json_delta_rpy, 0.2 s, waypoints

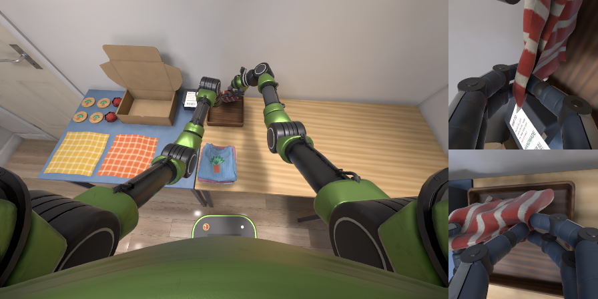R 805 -54 131, 37 22 -90, 3 -97 -23, 0, tips 0 -2 145, 12 16 143, -12 10 148. L 801 48 130, 83 -1 -56, -55 -14 -82, 0, tips 0 7 145, 12 -5 147, -12 -5 147. Base. Head 0 63. Camera 99 0 828, 45 0 -89, 0 -100 0

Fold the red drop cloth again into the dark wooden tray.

{"right": {"position": {"x": -13.6, "y": -2.3, "z": -11.4}, "rotation": {"roll": -0.5, "pitch": 1.6, "yaw": 0.0}, "thumb": {"thumb_x": 0.0, "thumb_y": 27.8, "thumb_z": -20.2}, "index": {"index_x": 0.0, "index_y": -9.3, "index_z": -3.3}, "middle": {"middle_x": 0.0, "middle_y": -30.6, "middle_z": -15.4}}, "left": {"position": {"x": -14.0, "y": 2.7, "z": -11.2}, "rotation": {"roll": 0.0, "pitch": 1.6, "yaw": 0.0}, "thumb": {"thumb_x": 0.0, "thumb_y": -29.8, "thumb_z": -19.3}, "index": {"index_x": 0.0, "index_y": 23.6, "index_z": -13.5}, "middle": {"middle_x": 0.0, "middle_y": 23.6, "middle_z": -13.6}}, "base": {"forward": -0.2, "left": -0.2, "turn_left": 0.0}}
